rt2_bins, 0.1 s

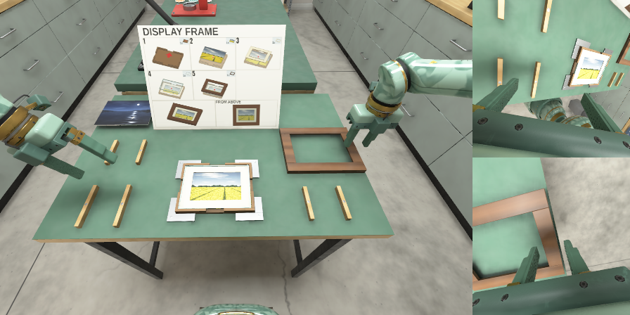R 556 -355 44, -2 0 -100, 1 -100 0, 44. L 408 312 132, 2 -50 -87, 0 -87 50, 110. Base. Head 0 52. Camera 144 0 500, 61 0 -79, 0 -100 0

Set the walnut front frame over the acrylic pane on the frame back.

0 128 128 123 128 128 128 153 128 128 128 128 128 128 0 128 128 128 128 128
